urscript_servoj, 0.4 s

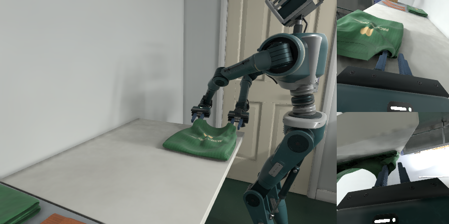R joints 69 12 -128 99 -110 -15 -11, 246 153 850, -19 92 -34, -98 -20 0, 28. L joints 72 -10 -137 38 -97 113 -26, 467 193 855, -20 92 -34, 98 21 0, 30. Torso joints 446. Base. Camera -183 1278 1226, 60 -76 -24, -79 -62 -1
servoj([1.2036, 0.2014, -2.2316, 1.7278, -1.9192, -0.2639, -0.1940]) # right
rq_move(191) # right
servoj([1.2536, -0.1807, -2.3875, 0.6604, -1.6870, 1.9745, -0.4453]) # left
rq_move(185) # left
set_torso([0.446])
set_base([0.000, 0.000, 0.0000])

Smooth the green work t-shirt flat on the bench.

servoj([1.2841, 0.3058, -2.2487, 1.8472, -1.8998, -0.1836, -0.2096]) # right
rq_move(166) # right
servoj([1.3052, -0.2035, -2.3117, 0.6827, -1.6510, 1.9356, -0.4328]) # left
rq_move(169) # left
set_base([0.000, 0.000, -0.0001])
